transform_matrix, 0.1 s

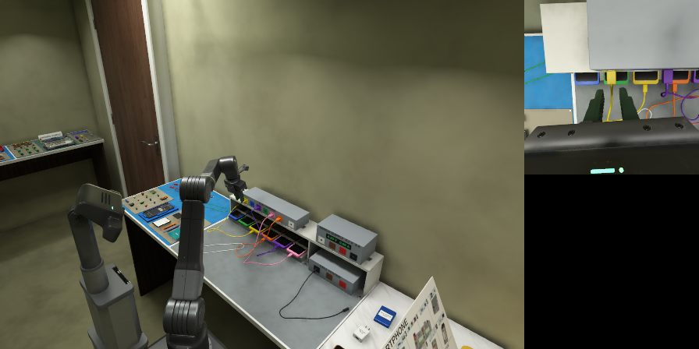R 636 353 189, 30 2 -95, 6 -100 0, 24. Base. Camera -330 -733 1013, 65 63 -43, 70 -72 1
matrix: 0.953 0.061 0.297 0.636 0.058 -0.998 0.018 0.353 0.297 0.000 -0.955 0.189; gripper: 0.024
base: 0.000 0.000 0.000

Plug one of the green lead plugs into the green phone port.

matrix: 0.915 0.276 0.295 0.607 0.262 -0.961 0.087 0.353 0.308 -0.002 -0.951 0.195
